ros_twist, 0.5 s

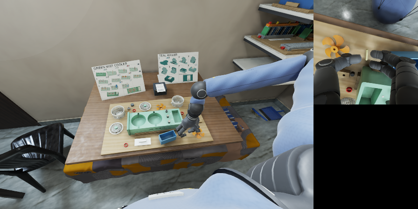R 472 -351 861, 0 2 -100, 1 100 2, 20, tips 0 -22 159, 15 20 160, -15 20 160. Base. Head -18 47. Camera 131 -32 1598, 65 -20 -73, -30 -95 0

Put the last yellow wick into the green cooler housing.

twist: {linear: {x: 0.003, y: 0.000, z: -0.056}, angular: {x: 0.00, y: 0.00, z: 0.00}}
gripper: {position: 0.020}
thumb: {thumb_x: 0.000, thumb_y: 0.000, thumb_z: 0.000}
index: {index_x: 0.000, index_y: 0.000, index_z: 0.000}
middle: {middle_x: 0.000, middle_y: 0.000, middle_z: 0.000}
cmd_vel: {linear: {x: 0.000, y: 0.000}, angular: {z: 0.000}}
head: {pan: 0.00, tilt: 0.00}
